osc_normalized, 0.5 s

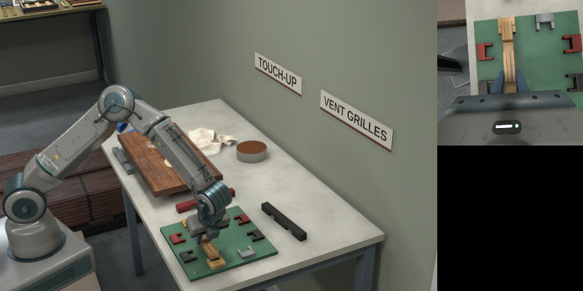R 410 -336 43, 16 45 -88, 94 -33 0, 24. Base. Camera -402 -1343 993, 59 67 -45, 73 -68 -5

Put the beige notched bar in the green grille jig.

[-0.001, -0.022, -0.068, 0.106, -0.040, 0.002, 0.75, 0.000, 0.000, 0.000]
